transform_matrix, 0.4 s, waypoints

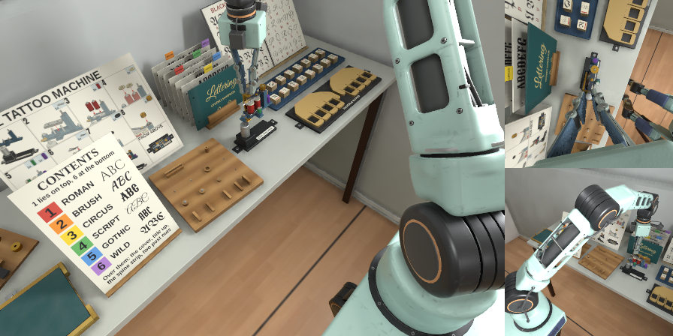R 587 -199 196, -1 0 -100, -89 -46 1, 13. Base. Camera 78 279 682, 48 -44 -76, -72 -69 -5
matrix: 0.464 -0.886 -0.006 0.587 -0.886 -0.464 -0.003 -0.199 0.000 0.006 -1.000 0.196; gripper: 0.013
base: 0.000 0.000 0.000

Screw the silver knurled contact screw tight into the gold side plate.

matrix: 0.089 -0.996 0.002 0.587 -0.996 -0.089 -0.001 -0.199 0.001 -0.002 -1.000 0.196; gripper: 0.000
